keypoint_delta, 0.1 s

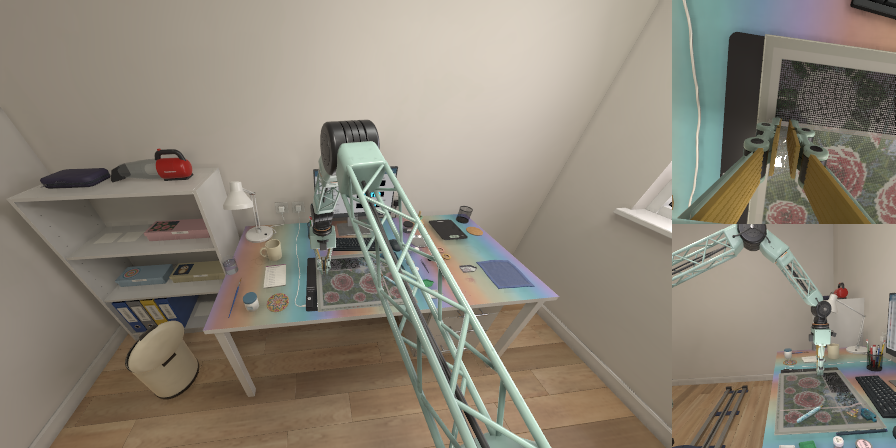R -62 836 835, 1 100 -3, 100 0 10, 11. Base. Camera 1605, 0 55 83, 100 0 0

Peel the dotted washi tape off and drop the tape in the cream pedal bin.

R501503500505500500496500499 B500500500
